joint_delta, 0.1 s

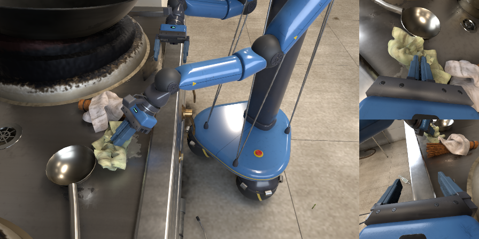R joints 18 -27 131 51 -72 120, 403 -149 838, 66 56 -50, 65 -76 0, 94. L joints -19 28 66 -6 -45 -165, 739 8 783, 74 -17 -65, -15 -99 9, 8. Torso joints 581. Camera 943 501 1379, -47 -52 -71, -74 67 0

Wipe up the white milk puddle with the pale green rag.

R498501500498501502500 L514504492498489500497
